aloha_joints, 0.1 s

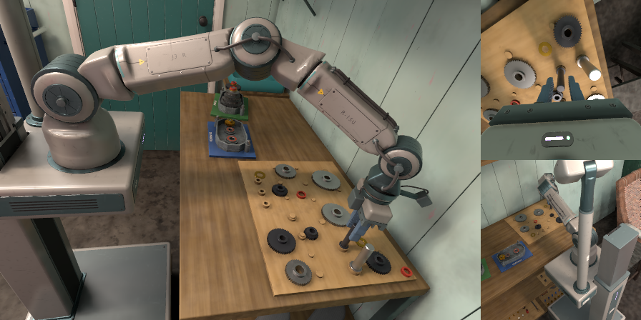R joints 2 67 -42 60 43 66 -20, 686 -236 865, 0 1 -100, -36 -93 -1, 30. Torso joints 536. Base. Camera 262 -574 1341, 24 77 -59, 97 -19 15
[0.037, 1.176, -0.728, 1.053, 0.745, 1.154, -0.354, 0.27, 0.536, 0.000, 0.000, 0.000]

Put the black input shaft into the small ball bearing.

[0.030, 1.175, -0.732, 1.060, 0.743, 1.145, -0.353, 0.00, 0.536, 0.000, 0.000, 0.000]
